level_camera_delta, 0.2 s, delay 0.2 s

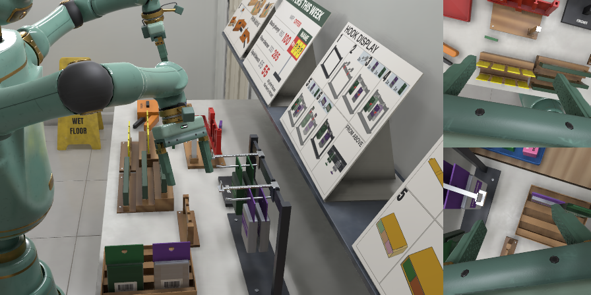R -48 575 1057, 27 91 -33, -78 1 -62, 93. L -164 493 1684, 25 97 3, 14 0 -99, 110. Base. Camera 856, 2 43 90, 100 -4 0

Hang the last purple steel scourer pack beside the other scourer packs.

R481535466500529501500 L500500500
